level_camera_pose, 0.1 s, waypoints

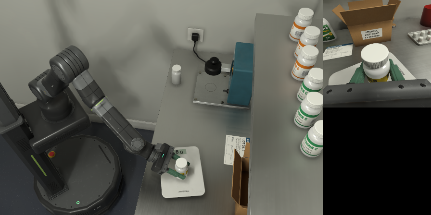R 53 1183 572, 85 43 -30, -33 0 -94, 48. Camera 1278, -2 80 60, 100 3 0
R513796393585543470467500406048

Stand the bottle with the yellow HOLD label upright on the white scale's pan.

R513798393586543471468500405046
